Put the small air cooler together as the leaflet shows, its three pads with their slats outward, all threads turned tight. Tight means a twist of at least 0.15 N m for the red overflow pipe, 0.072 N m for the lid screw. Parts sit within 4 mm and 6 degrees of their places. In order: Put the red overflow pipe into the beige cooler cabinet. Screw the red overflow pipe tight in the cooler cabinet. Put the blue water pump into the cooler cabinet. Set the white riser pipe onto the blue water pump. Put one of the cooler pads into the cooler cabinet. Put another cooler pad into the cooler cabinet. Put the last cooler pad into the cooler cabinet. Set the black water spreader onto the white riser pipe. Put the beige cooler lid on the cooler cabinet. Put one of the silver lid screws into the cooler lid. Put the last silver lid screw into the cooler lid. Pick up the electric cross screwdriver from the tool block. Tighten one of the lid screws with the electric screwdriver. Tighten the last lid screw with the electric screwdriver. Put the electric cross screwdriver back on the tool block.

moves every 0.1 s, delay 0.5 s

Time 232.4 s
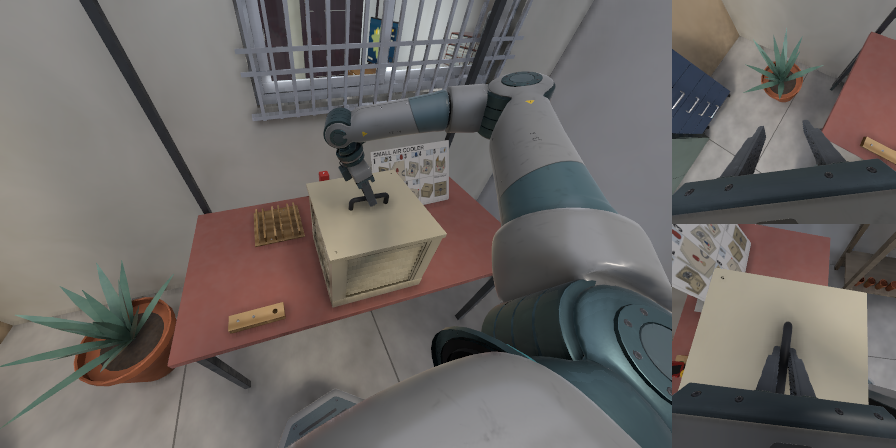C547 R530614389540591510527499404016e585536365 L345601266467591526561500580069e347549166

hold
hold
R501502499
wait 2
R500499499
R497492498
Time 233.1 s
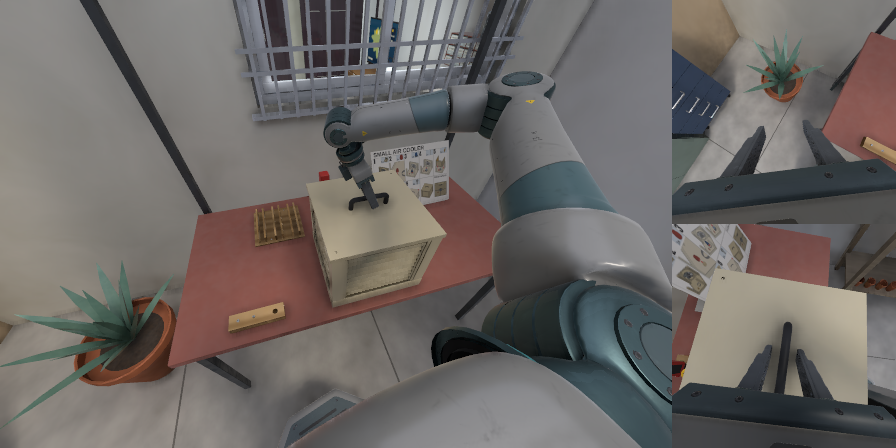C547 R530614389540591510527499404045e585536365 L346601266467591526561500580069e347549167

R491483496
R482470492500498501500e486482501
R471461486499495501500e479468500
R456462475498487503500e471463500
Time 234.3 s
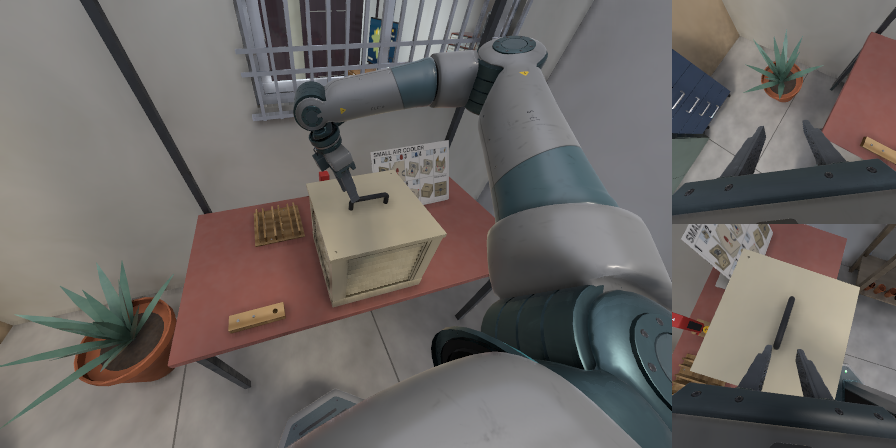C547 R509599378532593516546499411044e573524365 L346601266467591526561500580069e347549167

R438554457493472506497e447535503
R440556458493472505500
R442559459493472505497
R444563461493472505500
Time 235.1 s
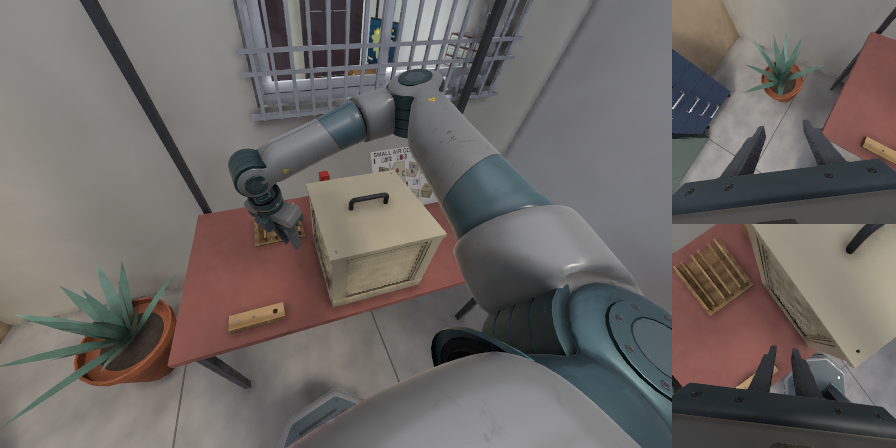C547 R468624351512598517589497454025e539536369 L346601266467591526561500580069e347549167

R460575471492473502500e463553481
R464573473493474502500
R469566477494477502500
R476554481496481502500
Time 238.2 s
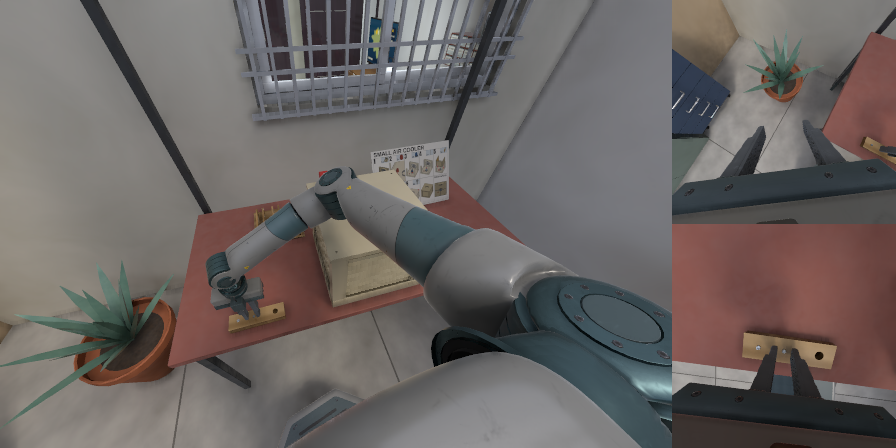C547 R433683326500600500596500527025e505580355 L346601266467591526561500580069e347549167

hold
hold
hold
hold
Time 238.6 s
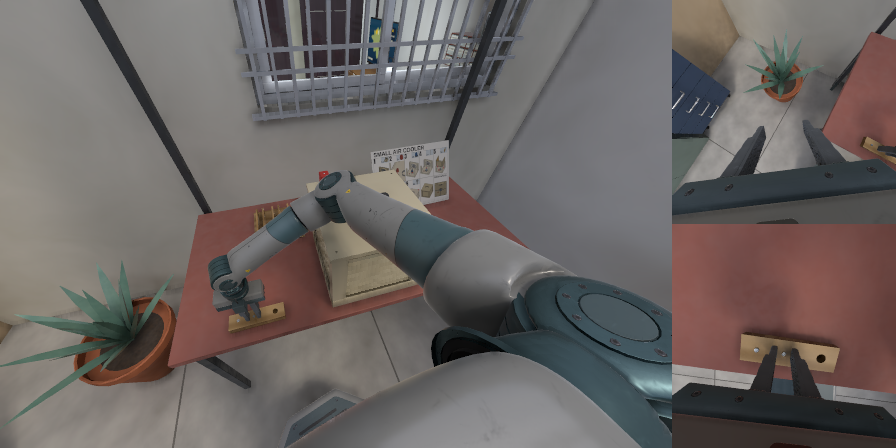C547 R433685326500600500596500527025e504582355 L346601266467591526561500580069e347549167

hold
R501493500
R501485500
R501477500
R502473500
R507470501e507476510
R514465503
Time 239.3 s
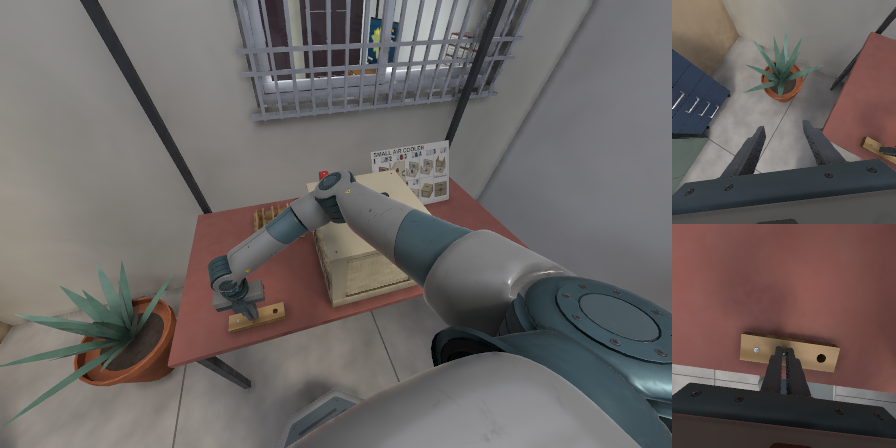C547 R433685326500600500596500527008e504582355 L346601266467591526561500580069e347549167

R527456505
R537446508
R546437510
R551431511e549448523
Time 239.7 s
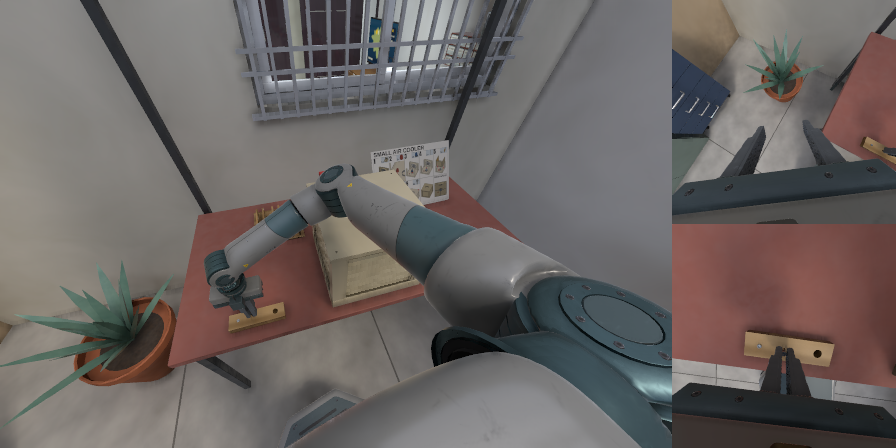C547 R433678326499600501596500527008e505578356 L346601266467591526561500580069e347549167

R554428511
R554427511
R555427512
R555427512
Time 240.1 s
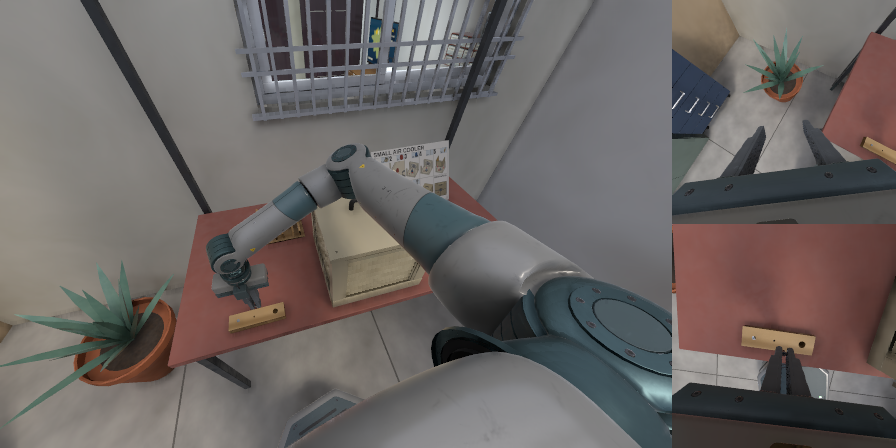C547 R441664328499600501596501527008e511569361 L346601266467591526561500579069e347549167

R555427512e562449503
R555428512e564450499
R558432512499499499500e569456495
R563441513e574465491
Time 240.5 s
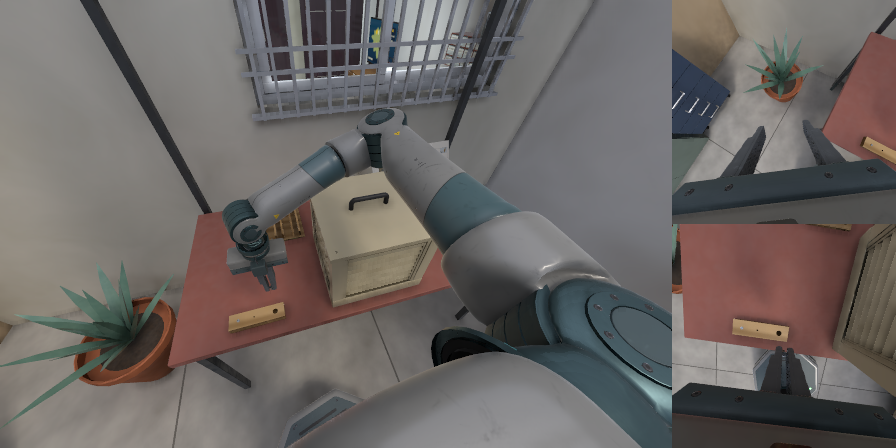C547 R457642331499600501596501527008e527553368 L346601266467591526561500579069e347549167

R567465514e576482489
R567489514499500499500
R558506512
R544511509
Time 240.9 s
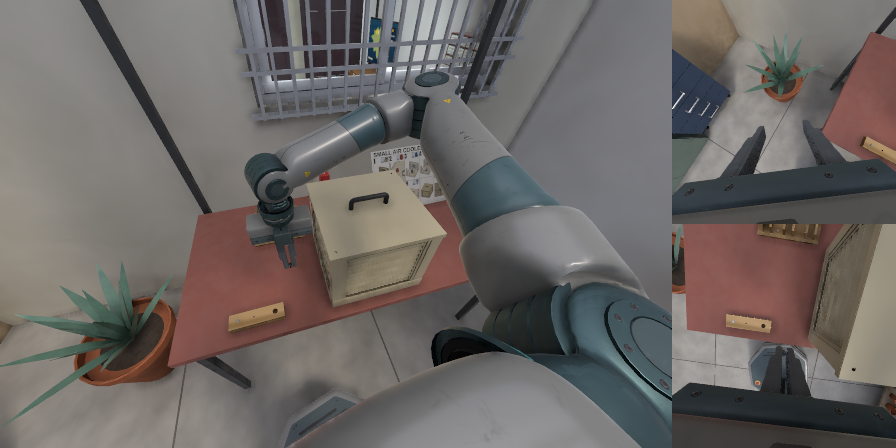C547 R473619336499600501596501527008e547537370 L346601266467591526561500579069e347549166

R527509505
hold
hold
hold
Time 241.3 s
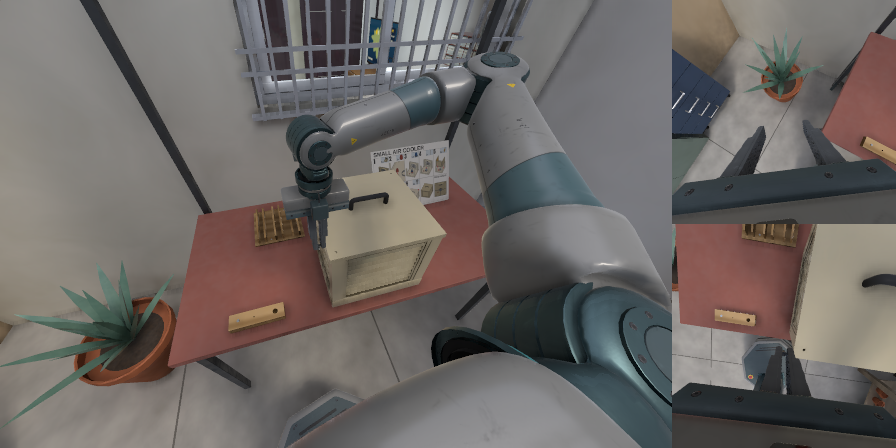C547 R493608340499600500596501528008e571529367 L346601266467591526561500579069e347549167

hold
R501502499
R501503500
R500506500
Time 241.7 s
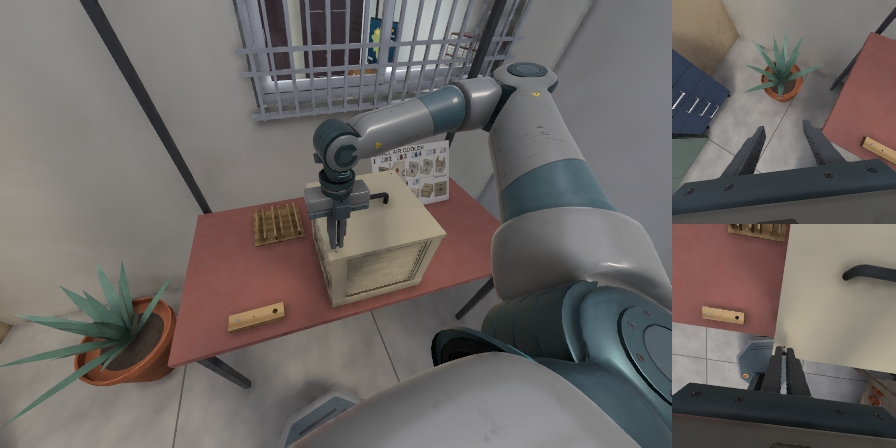C547 R502611342500600500596501528008e583533365 L345601266467591526561500580069e347549167

R500507501
R500508501
R500508501
R500508500
R501509500
R501509499
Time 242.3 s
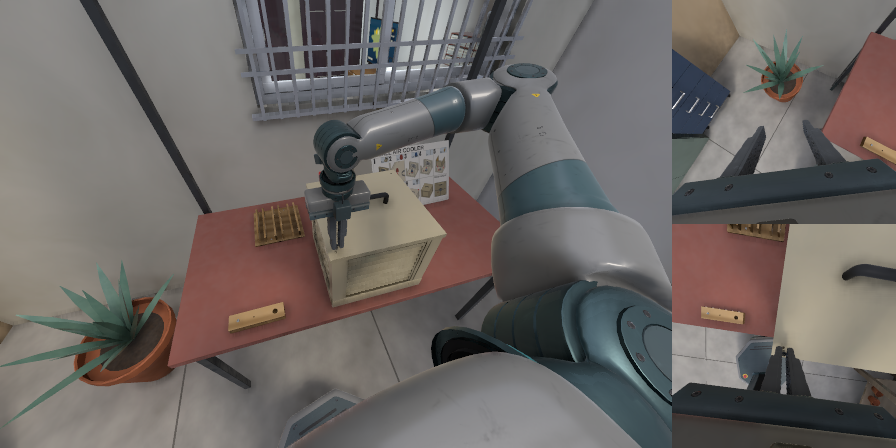C547 R502611342500600500596500528008e583533365 L346601266467591526561500580069e347549167

R501509499
R501509499
R501501499
hold
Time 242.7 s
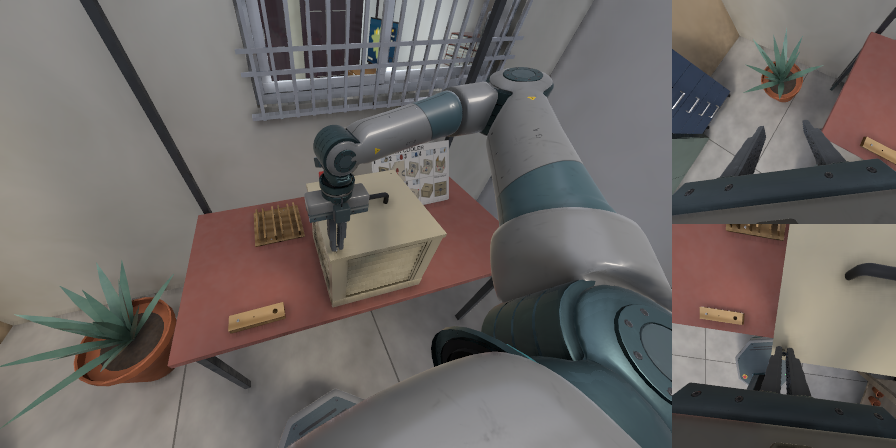C547 R502614342500600500596500528008e583535365 L346601266467591526561500580069e347549167

R501500500
hold
hold
hold
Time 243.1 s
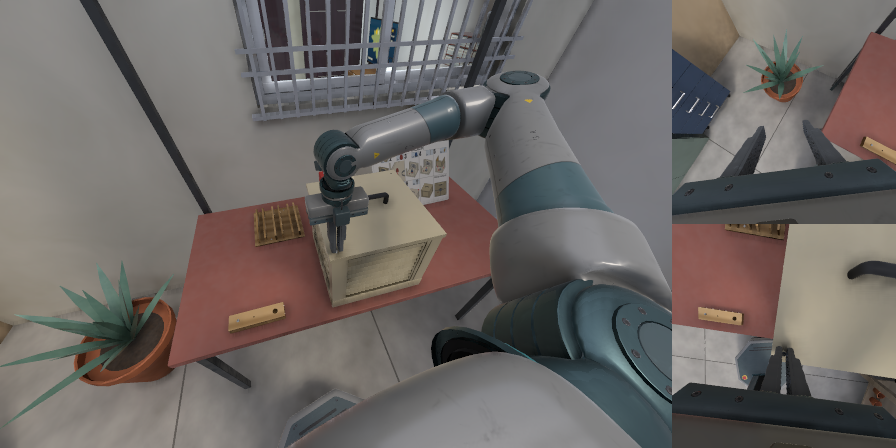C547 R502616343500600500596500528008e583536366 L345601266467591526561500580069e347549167

hold
R501501500
R501502500
hold
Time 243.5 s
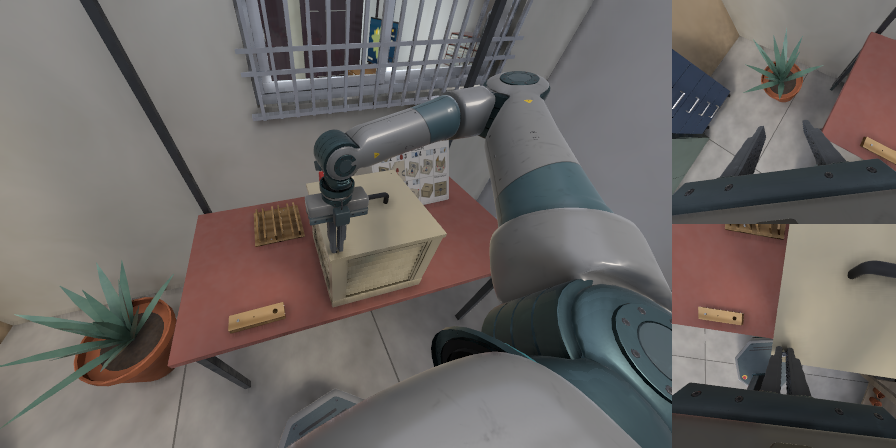C547 R502615343500600500596500528008e583536365 L346601266467591526561500580069e347549167

R501503499
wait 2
R501503499500500499500
R501502499
R502502499
R501502499
hold
R501502500
hold
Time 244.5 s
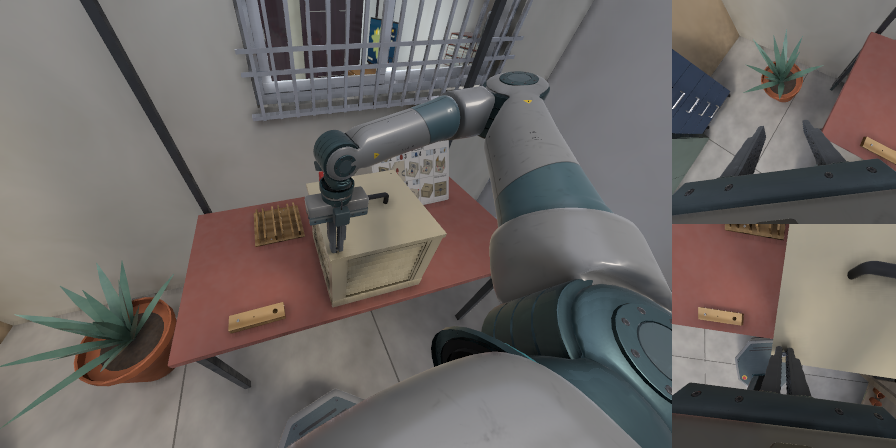C547 R502616343500600500596500528008e583536366 L345601266467591526561500580069e347549167

R502502501
R503502500
hold
R503503499
R503502498
hold
R502502498
R501502498
